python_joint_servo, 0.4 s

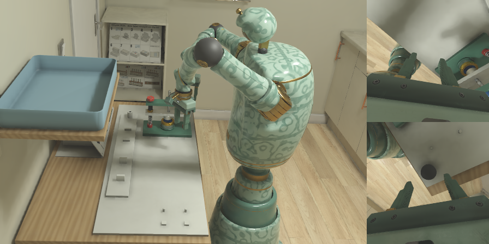R joints 103 75 -107 140 -127 98 -40, 315 -290 95, 0 0 -100, 97 -26 0, 68. L joints 137 10 -130 119 134 -56 131, 360 53 143, -1 0 -100, 54 -84 0, 48. Torso joints 347. Base. Camera 474 1469 964, -7 -86 -50, -100 5 7
right.servo_j([1.791, 1.308, -1.871, 2.438, -2.222, 1.707, -0.699])
right.gripper.move(0.068)
left.servo_j([2.384, 0.175, -2.270, 2.081, 2.335, -0.981, 2.285])
left.gripper.move(0.048)
torso.move(0.347)
base.move(0.000, 0.000, 0.000)

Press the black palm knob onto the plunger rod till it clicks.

right.servo_j([1.748, 1.301, -1.890, 2.423, -2.256, 1.666, -0.679])
